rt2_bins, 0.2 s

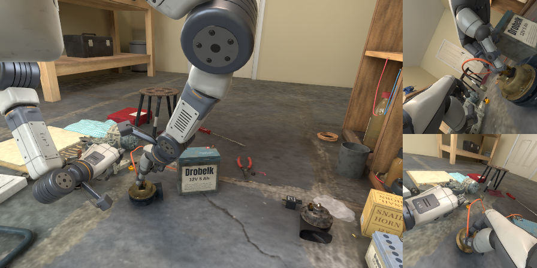R 227 89 84, -36 19 -91, 30 95 7, 0, tips 15 38 125, 17 52 126, 6 45 64, -10 42 57, -22 41 52. L 178 193 77, 28 68 -67, -67 -36 -65, 8, tips 18 -31 106, 18 -63 108, 6 -44 74, -10 -40 66, -22 -39 59. Camera 116 -474 441, 43 83 -37, 89 -44 4

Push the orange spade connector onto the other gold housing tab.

0 129 128 127 128 128 128 255 128 129 126 128 126 126 128 128 127 128 128 128 128 128 128 128 128 128 128 128 128 235 128 128 128 128 128 128 128 128 128 128 128 128 128 128 128
